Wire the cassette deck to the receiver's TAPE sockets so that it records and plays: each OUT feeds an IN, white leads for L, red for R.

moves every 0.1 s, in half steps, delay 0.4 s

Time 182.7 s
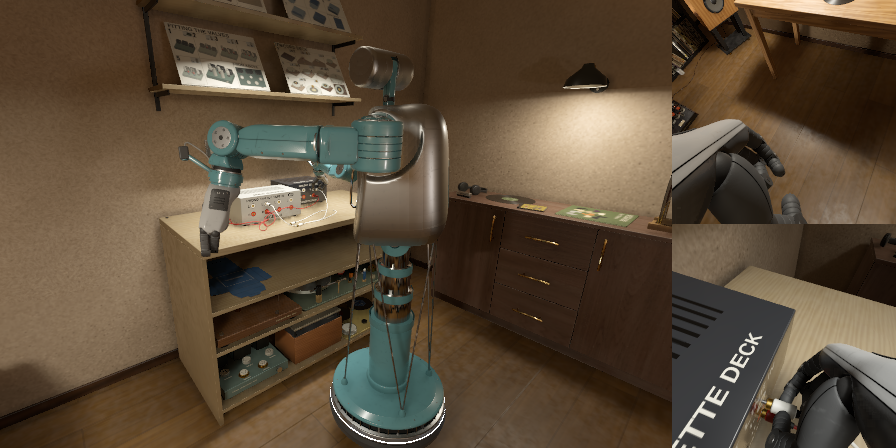C517 R471595722452586519576530557001t516535605i519556607m507545563e513554635 L435563415467584543485450585013t517473606i517434608m506456574e519510405

R492498510
hold
R489498512
hold
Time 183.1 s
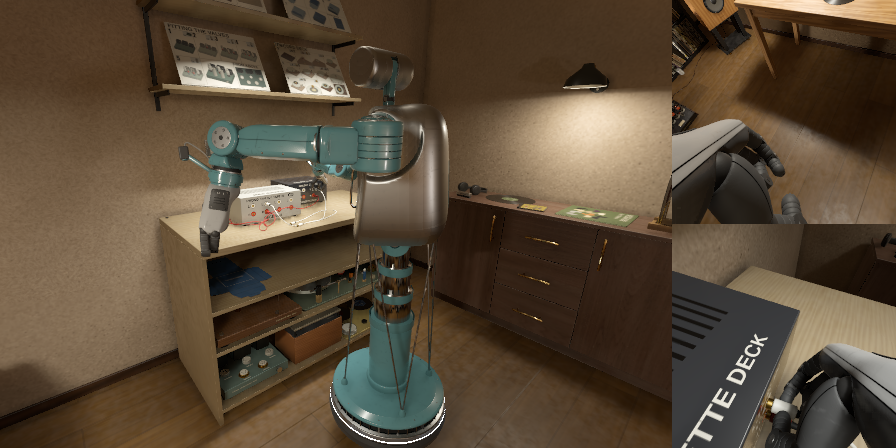C517 R471595722452586519576530557001t516535605i519556607m507545563e513552637 L435563414467584543485450585013t517473606i517434608m506456574e519510405

Rt504514493i503486492
hold
hold
hold
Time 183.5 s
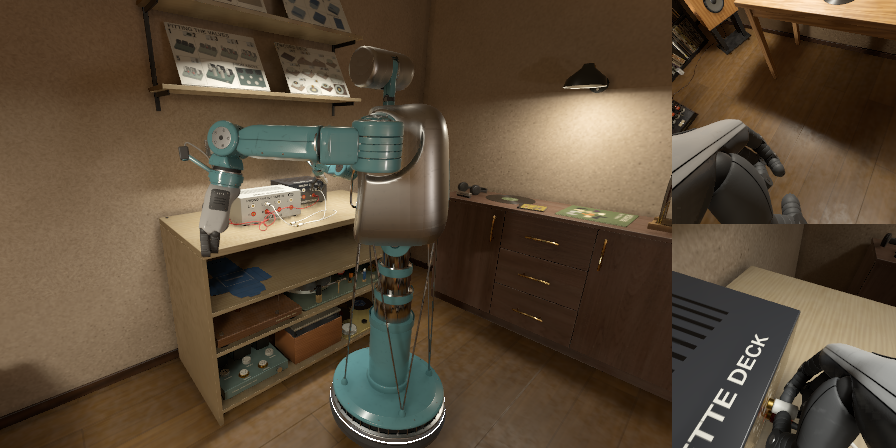C517 R470595723452586519576530557001t515535605i519556607m507545563e513552637 L435563414467584543485450585013t517473606i517434608m506456574e519510405

R489498512
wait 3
R494498506
R498498502
R500500498
R502500496
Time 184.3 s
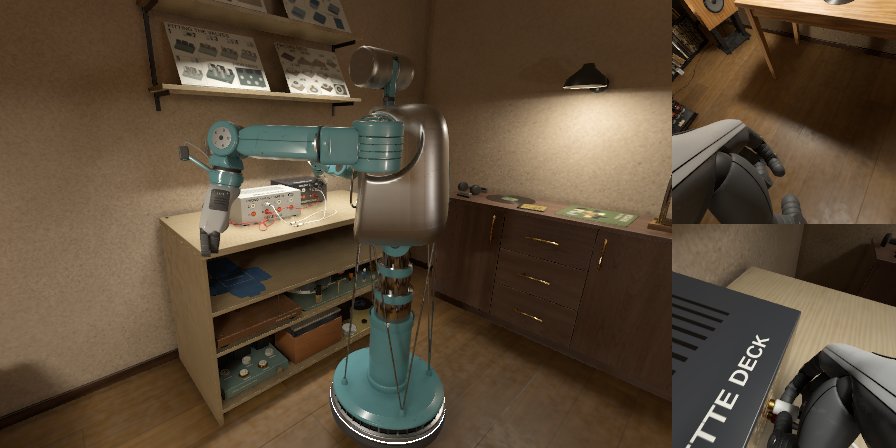C517 R470595723452586519576530557000t515535605i519556607m507545563e513552637 L435563414467584543485450585013t517473606i517434608m506456574e519510405

R502500496
hold
Rt502511494i503489494
Rt501507497i502493497m500500499
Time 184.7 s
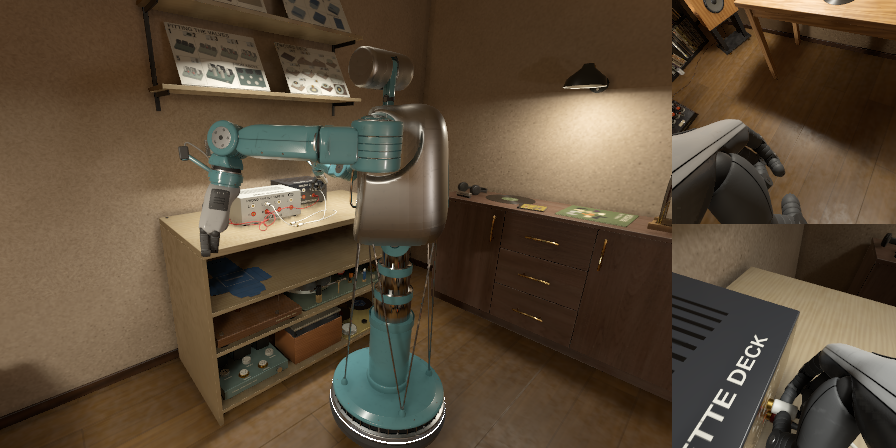C517 R471595722451585519576530558001t516535605i519556607m507545563e513553636 L435563415467584543485450586013t517473606i517434608m506456574e519511405

Rt501507496i502492496 Lt501500500i500499500
Lt513494503i500494503m500501504
Ri501491495 Lt536477500i500464509m498491530
Rm500500501 Lt546458489i504439500m497449551
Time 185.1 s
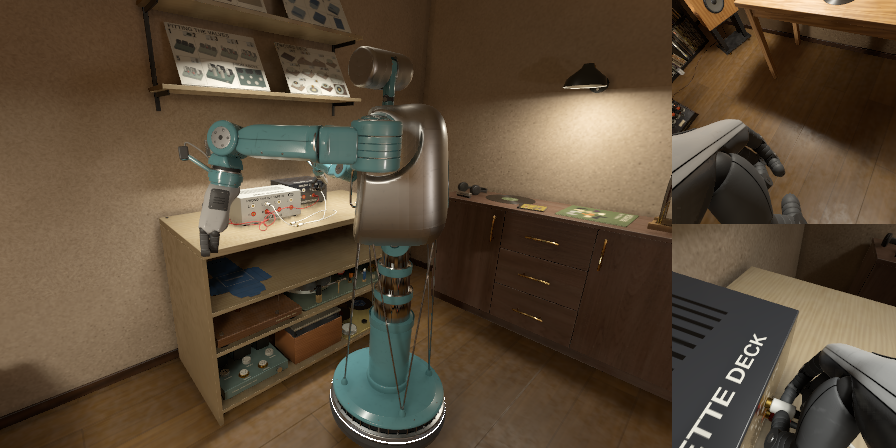C517 R471595722451585519576530558001t517535606i519556607m507545563e513553636 L435563415467584543485450586013t517473606i517434608m506456574e519510405

Lt537445475i506438490m498403533
Lt510443466i508457480m500403502
Lt491458472i507481486
Lt488478484i504496496
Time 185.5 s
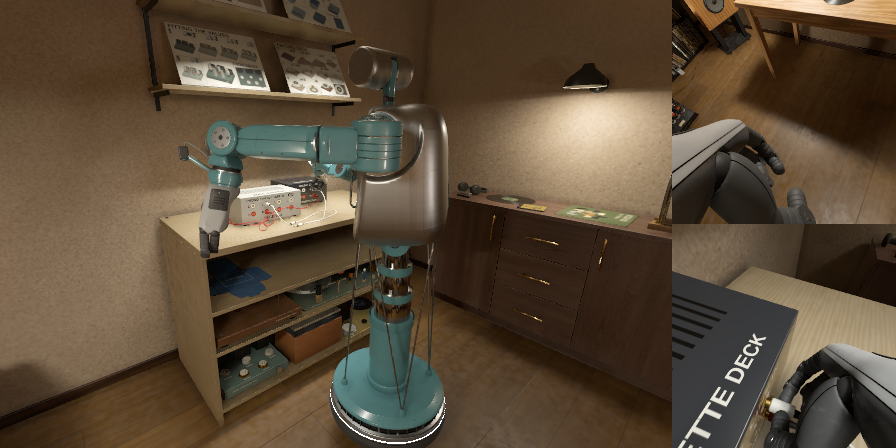C517 R471595722451585519576530558001t517535606i519556608m507545562e513553636 L435563415467584543485450586012t540462610i517414617m506455592e519510405

Lt492495498i499507508m500498498
Lt498513509i492538525m499537517
Lt491529514i490569527m500586506
Lt479542510i494577517m502596471
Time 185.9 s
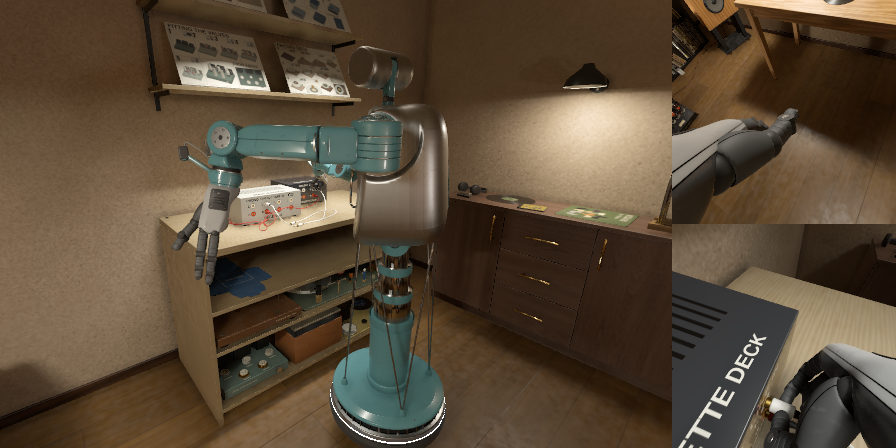C517 R471595722451585519576530558001t517535606i519556608m507545563e513553636 L435563415467584543485450586029t562400575i525359599m504354609e519510405

Lt468544498i499560502m502566453
Lt475531495i501531496
Lt484520497i500511497
Rt500507496i502491494 Lt494507498i500504499m500501494
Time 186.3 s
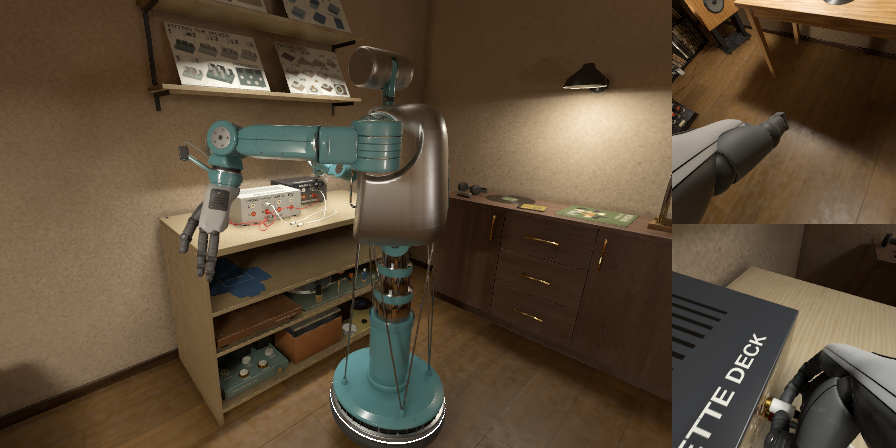C517 R471595722451585519576530558001t517535606i519556608m507545563e513553636 L435563415467584543485450586002t555409583i518392623m504390625e519510405

R500500500t500508496i502490494 Lt498502498
Rt500510495i502489493 Lt498501499
Rt500508496i501491495 Lt497501499i500501500
Rt500503499i500497499 Lt498501499
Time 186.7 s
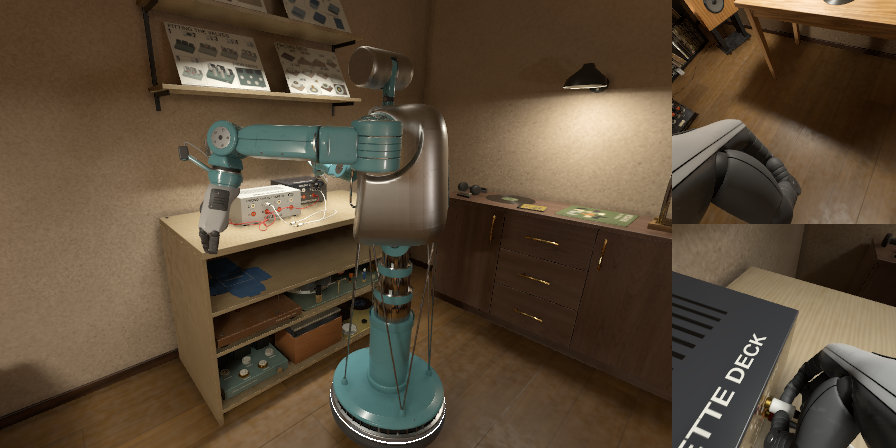C517 R471595722451585519576530558001t517535606i519556608m507545563e513553636 L435563415467584543485450586000t524454583i517450625m506456578e519510405

Rt500499500i499500500
Rt500498500i499501500 Lt500500499
Rt501497500i500502499
Ri500502499
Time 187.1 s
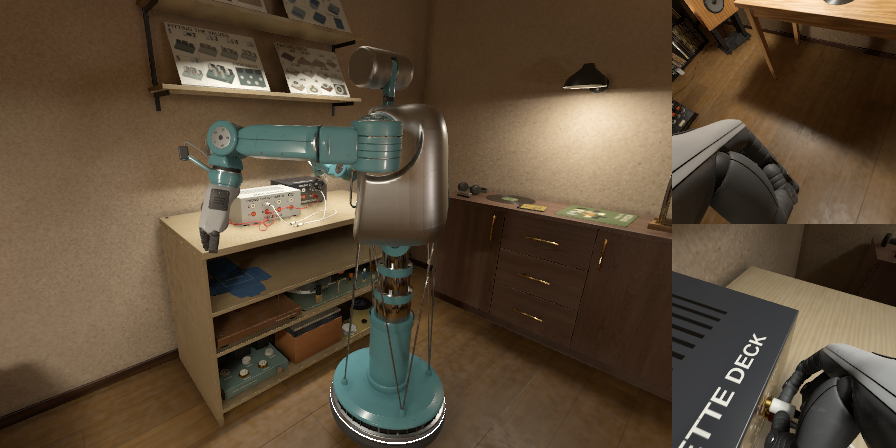C517 R471595722452585519576530558001t517535606i520556608m507545563e513553636 L435563415467584543485450586000t522456581i517452625m506456575e519510405

R498500500t500495500i499507499m500499502
Rt500495501i499507500m500499505
Rt500498500i499505500m500500506
Ri499502500m500500506
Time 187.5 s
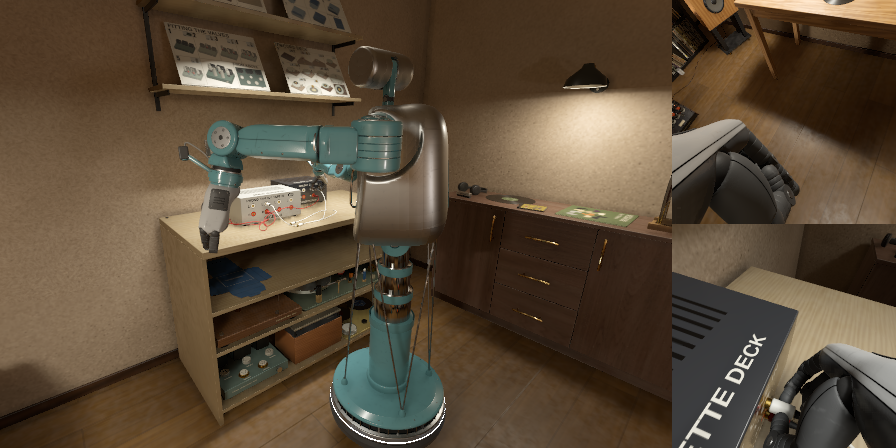C517 R471595722452585519576530558005t517532606i519559608m507545563e513553636 L435563415467584543485450586000t521456580i517452625m506456575e519511405

Rm500500506
hold
R502498500m500499504
R510488494m500500502
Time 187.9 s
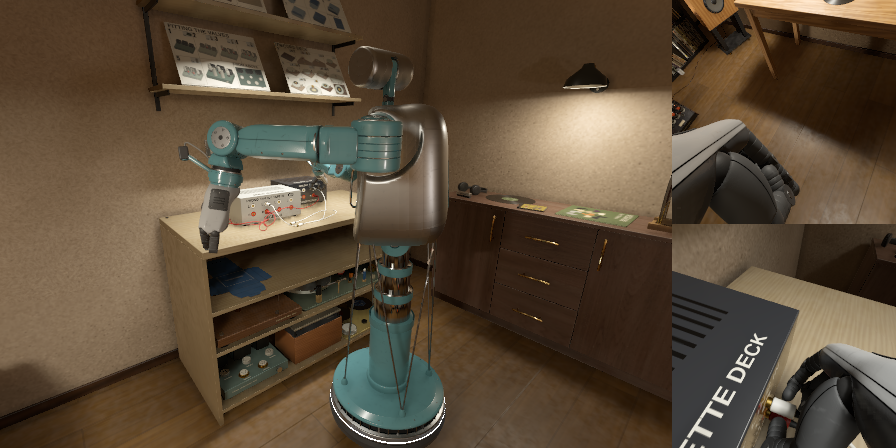C517 R471595722451585519576530558012t517528606i518565608m507545568e513553636 L435563415467584543485450586000t521456580i517452625m506456575e519510405

R519478487m500499501
R525466483498500502500
R525452483t500499500i500501500
R519434483500500500500
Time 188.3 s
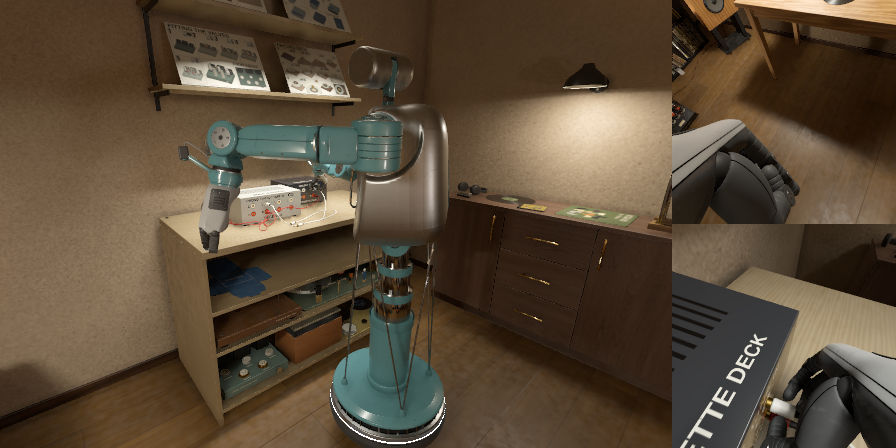C517 R471595722451585519576530558011t517528606i518566608m507544573e513553636 L435563415467584543485450586000t521456580i517452625m506456575e519510405

R515416485
R515408485t500499500
R515412485
R511432488
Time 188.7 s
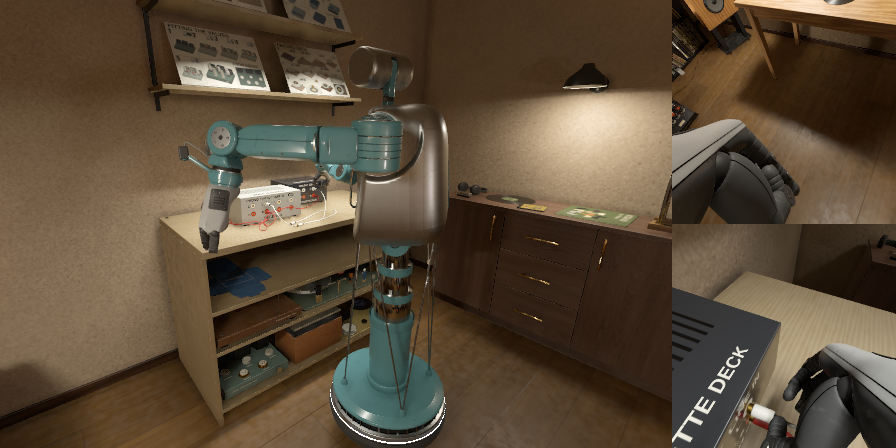C517 R475588719451585518575532557011t517529606i518566608m507543574e513556632 L435563415467584543485450586000t521456580i517452625m506456575e519510405

R506454492e478478497
R502478496e482484493
R500492498
hold
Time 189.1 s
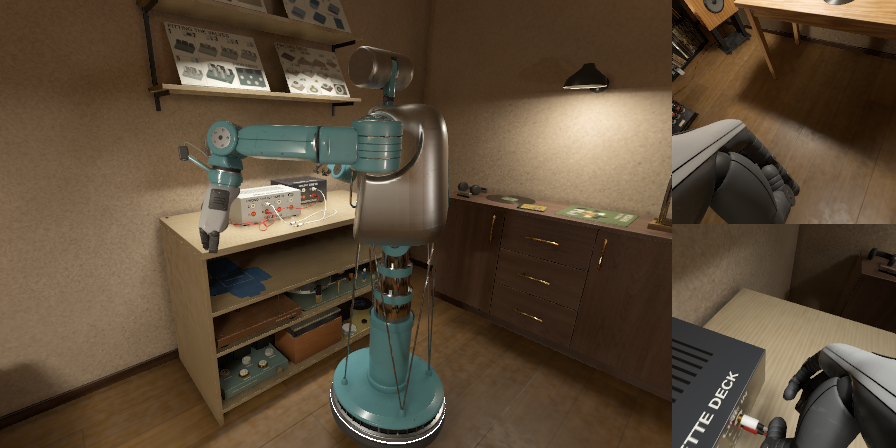C517 R479567715451585519576531558013t517527606i518567608m507543574e509553632 L435563415467584543485450586000t521456580i517452625m506456575e519510405

hold
hold
B502501496
B504502488
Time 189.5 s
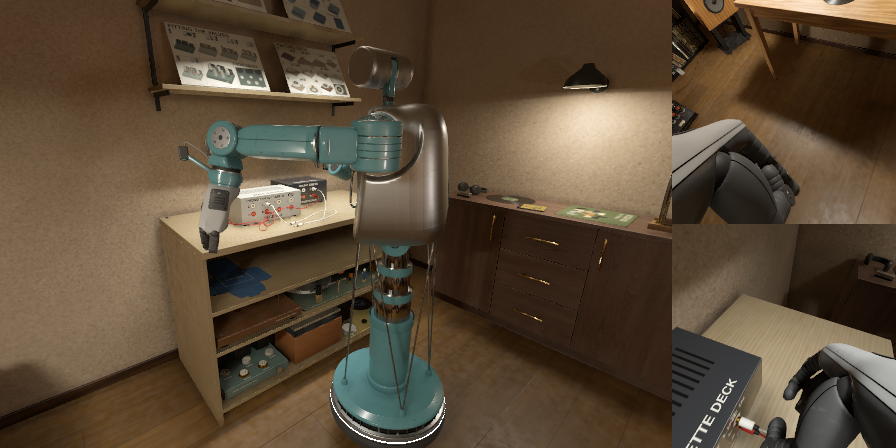C517 R479563714451585518576531558013t517527606i518567608m507543574e507551631 L435563415467584543485450586000t521456580i517452625m506456575e519510405

B507502478
B511503470
B514505462
B516506455
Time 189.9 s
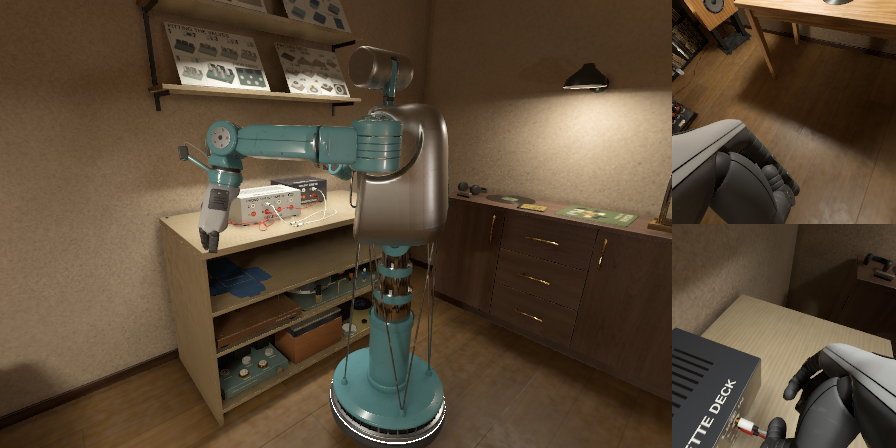C517 R481563715451585519576531557013t517527606i518567608m507543574e508551632 L433563416468584544486450586000t521456580i517452625m506456575e516510405

B518506448
B521506442
B523506436
B524507431
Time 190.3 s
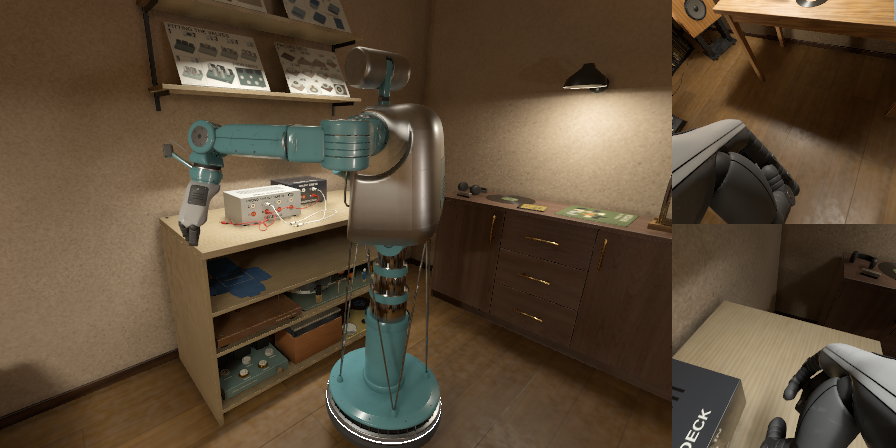C517 R492563721453585523581531550013t517527606i518567608m507543574e512551635 L419563427472584546493450587000t521456580i517452625m506456575e502510409

B525508427
B527508424
B528508422
B528508421
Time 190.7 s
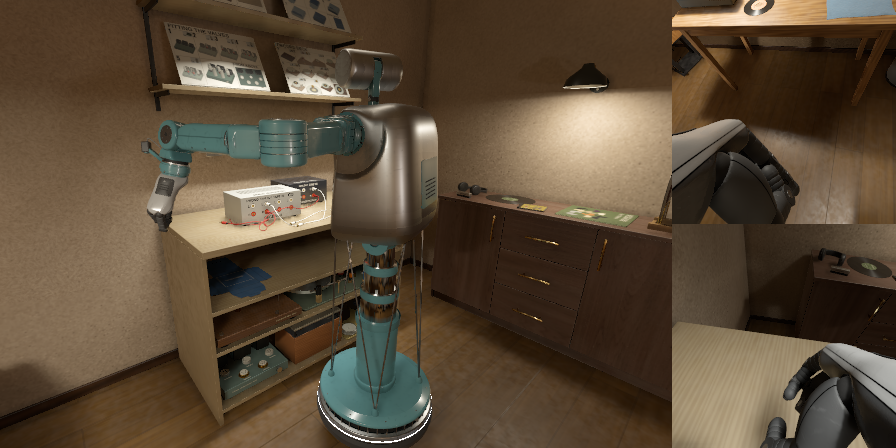C517 R521563730459585532589531533013t517527606i518567608m507543574e524551643 L389563458482584551511450586000t521456580i517452625m506456575e462510425

B528508421
B528508422
B527508424
B526508427
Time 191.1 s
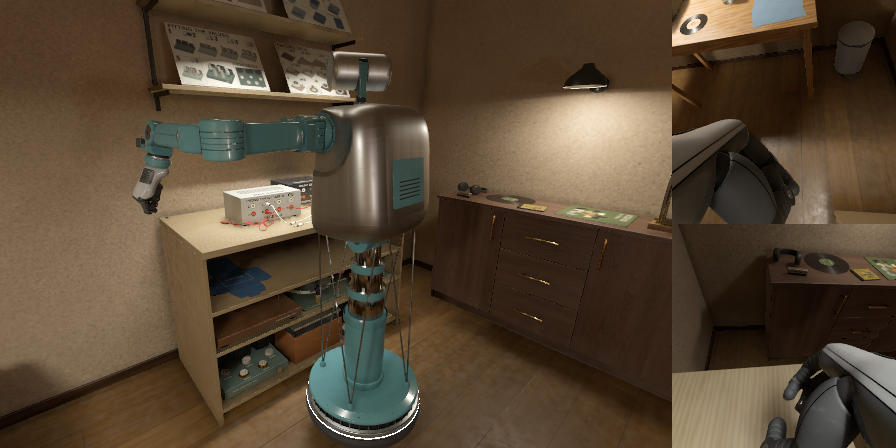C517 R551563734466585540594531513013t517527606i518567608m507543574e535551648 L365563494493584554529450582000t521456580i517452625m506456575e434510444

B524507431
B523507435
B521507440
B519506446
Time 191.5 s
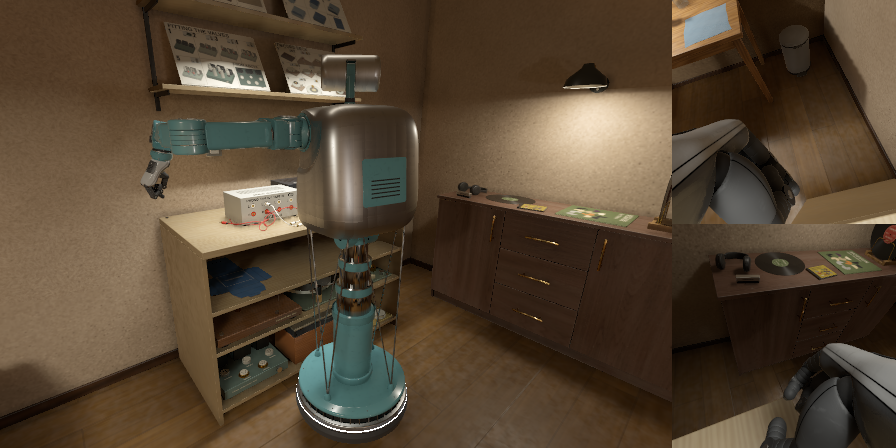C517 R587563729477585547594531490013t517527606i518567608m507543574e550551650 L348563543506584554548450572000t521456580i517452625m506456575e403510477

B516505453
B514504461
B511504469
B508503477
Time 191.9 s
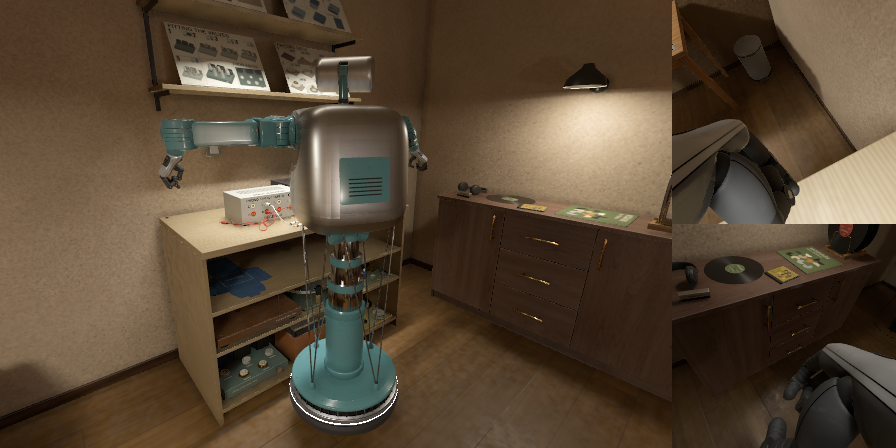C517 R615563719487585551590531471013t517527606i518567608m507543574e563551649 L343563585517584551562450561000t521456580i517452625m506456575e383510510

B505502485
hold
hold
hold
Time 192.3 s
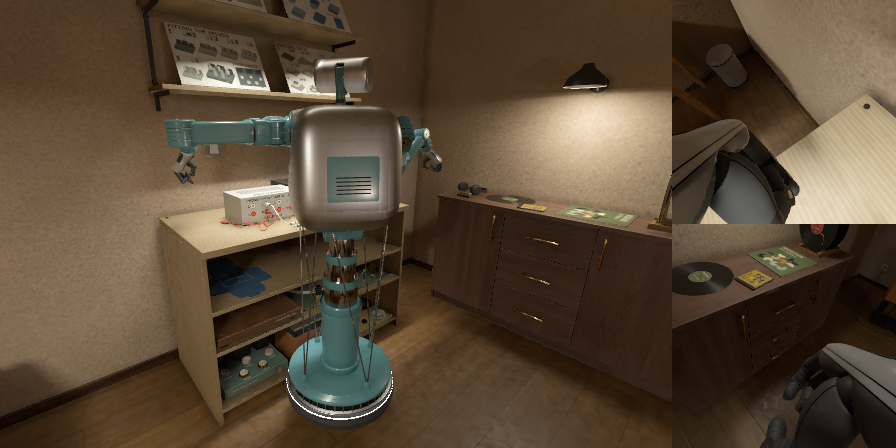C517 R632563710494585552586531460013t517527606i518567608m507543574e571551647 L345563612523584549569450553000t521456580i517452625m506456575e375510532

hold
hold
hold
L502502500500498498500
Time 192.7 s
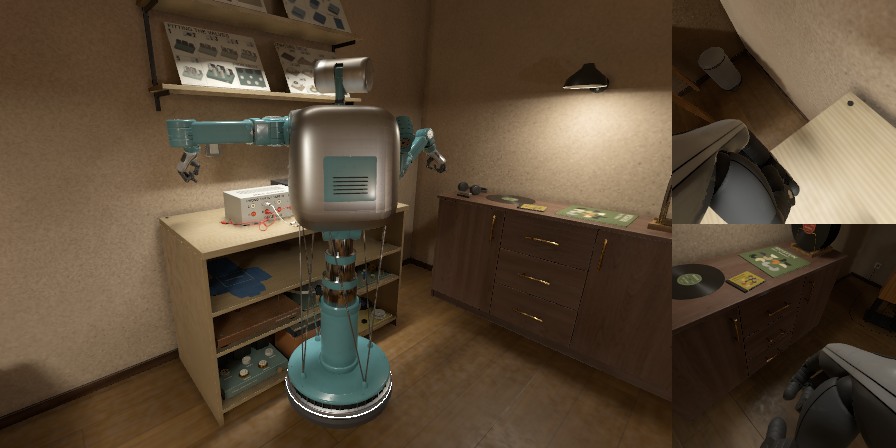C517 R635563708495585552585531457013t517527606i518567608m507543574e572551647 L346563617525584548570450551000t521456580i517452625m506456575e374510537

L506504498502496494500
L514508499504492490500
L524512499505486482500
L532516497505478476500e502492496
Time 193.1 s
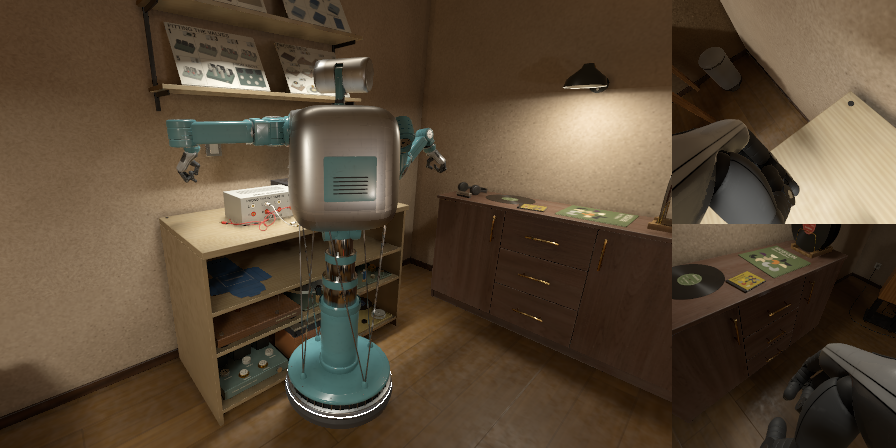C517 R635563708495585552585531457013t517527606i518567608m507543574e572551647 L346563617525584548570450551000t521456580i517452625m506456575e374510537

L538520496507472470500e504486490
L546520496508466464500e504484490
L552518494508458458500e507488484
L556512495506452452500e507484486
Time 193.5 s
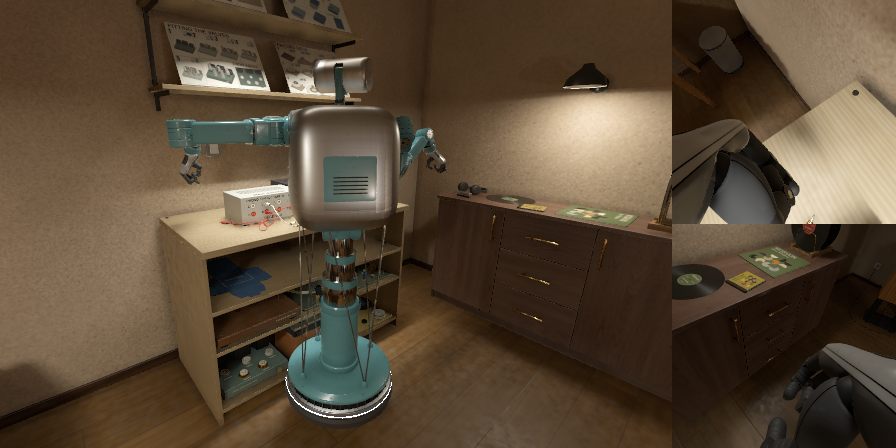C517 R635563708495585552585531457013t517527606i518567608m507543574e572551647 L350565617529580553561442555000t521456580i517452625m506456575e374511536

L558510493502444448500e507482486
L556506493497436444500e507480488
L556500493493430440500e506474490
L552496494489424435500e509472486
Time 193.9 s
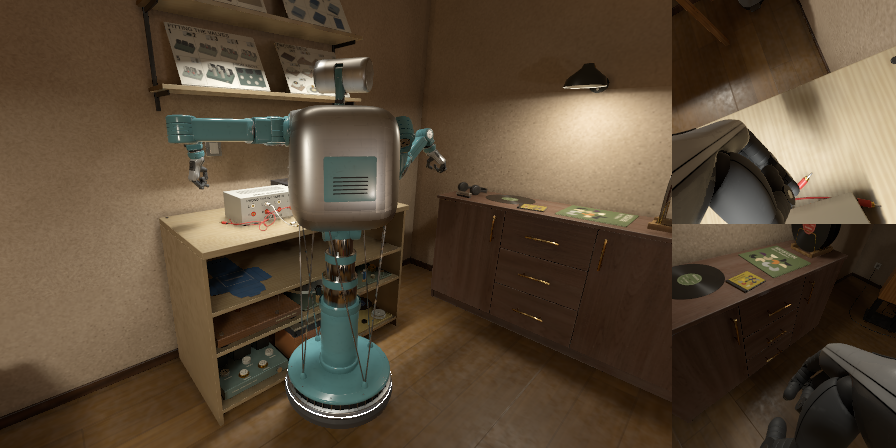C517 R635563708495585552585531457013t517527606i518567608m507543574e572551647 L360568617532568566526427563000t521456580i517452625m506456575e375508534

L546490496485418433500e508470490
L540486498479414431500e508466492
L532482499473412429500e508464496
L524480501467410426500e508462500
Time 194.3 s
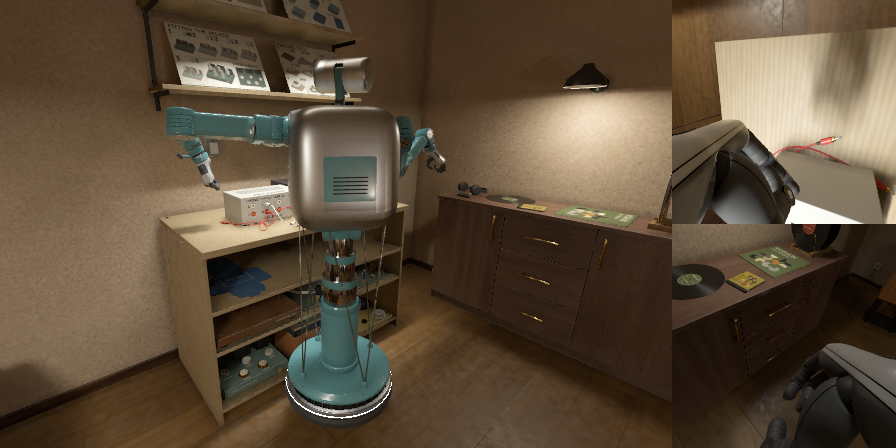C517 R635563708495585552585531457013t517527606i518567608m507543574e572551647 L373568616520558579454434560000t521456580i517452625m506456575e377502530

L514480505465408424500e508460502
L506480506463408424500e508460504
L498482506461408424500e508460508
L490484506461410424500e508460510
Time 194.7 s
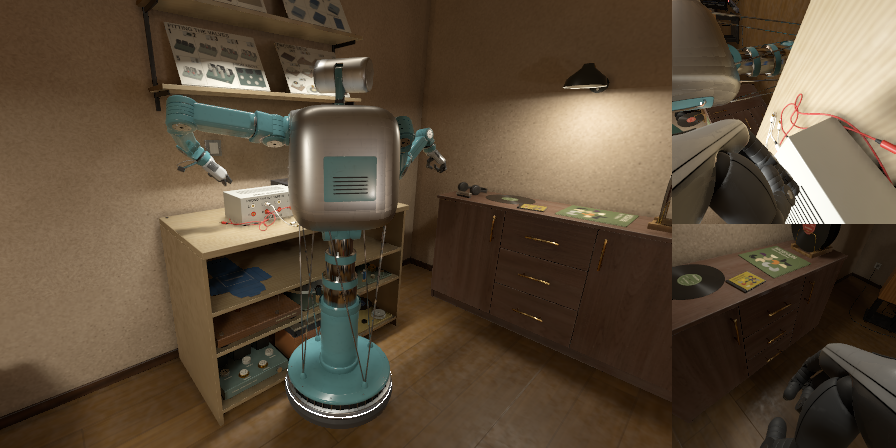C517 R635563708495585552585531457013t517527606i518567608m507543574e572551647 L379565615501568573403482518000t521456580i517452625m506456575e379494529

L482486507463412426500e507460514
L476490507463414430500e507462516
L474494507465416432500e507464518
L472498505469420436500e507466520
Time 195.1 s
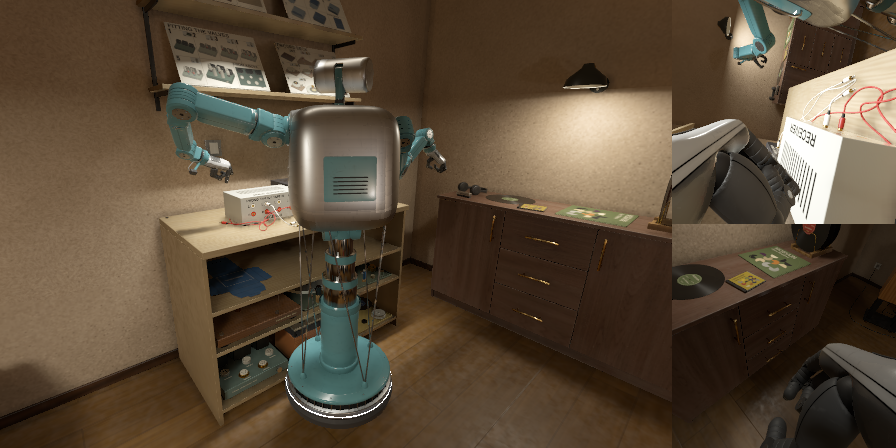C517 R635563708495585552585531457013t517527606i518567608m507543574e572551647 L380563615500585553413526458000t521456580i517452625m506456575e380487530

L468502501473424443500e505472524
L468504499476430447500e505474520
L470504499480436453500e505478520
L470506497482442459500e505480518
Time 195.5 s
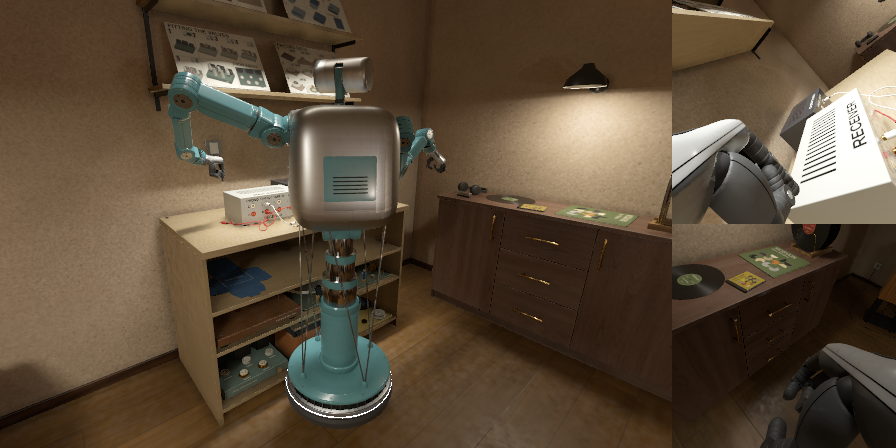C517 R635563708495585552585531457013t517527606i518567608m507543574e572550647 L375561616519592534475538411000t521456580i517452625m506456575e382479534

L474508495486450465500e503482516
L478506495489458471500e501486514
L482506493491466478500e503488512
L486504495493474484500
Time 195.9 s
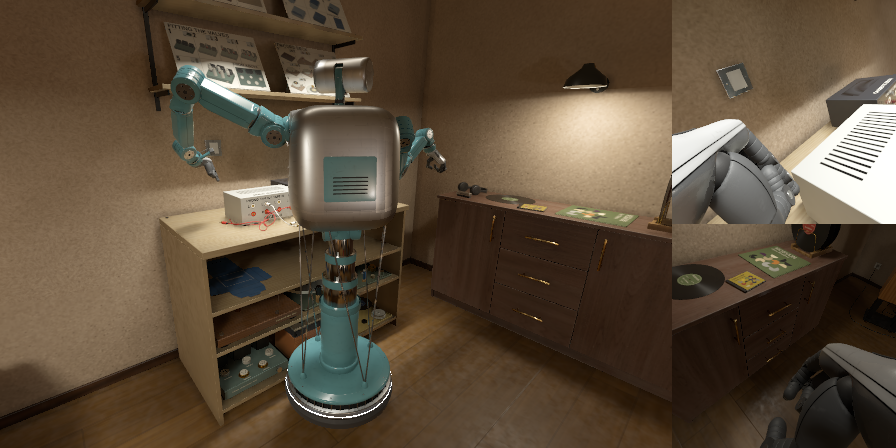C517 R635563708495585552585531457013t517527606i518567608m507543574e572551647 L369562616537587532533520408000t521456580i517452625m506456575e383473539

L492502498494484492500
L496502498498492496500
hold
hold
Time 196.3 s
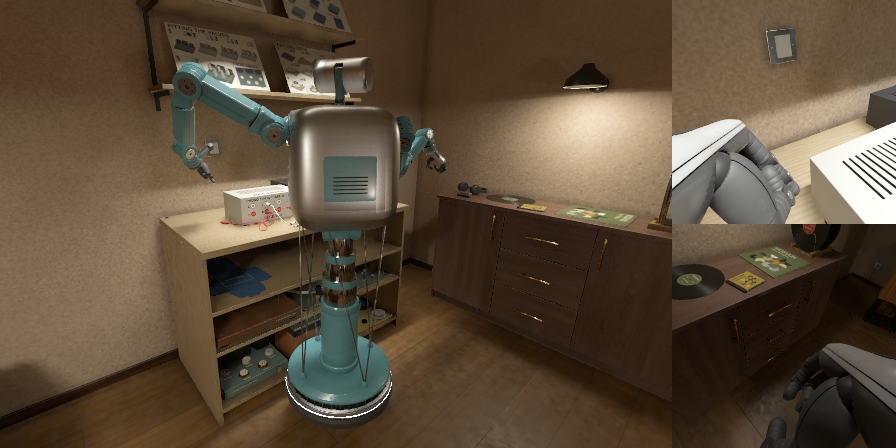C517 R635563708495585552585531457013t517527606i518567608m507543574e572551647 L365563615544582537561503421000t521456580i517452625m506456575e383470542

L500502502
L502514502
L504528504
L506546506
